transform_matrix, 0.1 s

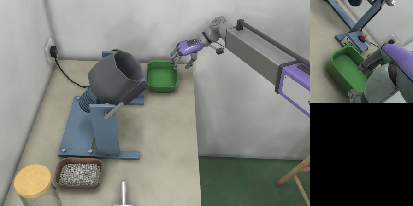R 492 -656 88, 24 0 -97, 94 27 23, 40, tips 15 20 122, 21 75 123, 4 75 123, -12 76 120, -27 77 107. Camera 575 469 1010, 1 -70 -71, -100 -4 2
matrix: -0.261 0.936 0.236 0.492 0.963 0.270 -0.003 -0.656 -0.067 0.226 -0.972 0.088; gripper: 0.040; thumb: 0.015 0.020 0.122; index: 0.021 0.075 0.123; middle: 0.004 0.075 0.123; ring: -0.012 0.076 0.120; little: -0.027 0.077 0.107

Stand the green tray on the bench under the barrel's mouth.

matrix: -0.261 0.936 0.236 0.494 0.963 0.270 -0.003 -0.655 -0.067 0.226 -0.972 0.082; gripper: 0.035; thumb: 0.015 0.023 0.122; index: 0.021 0.070 0.123; middle: 0.004 0.071 0.123; ring: -0.012 0.072 0.120; little: -0.027 0.073 0.107
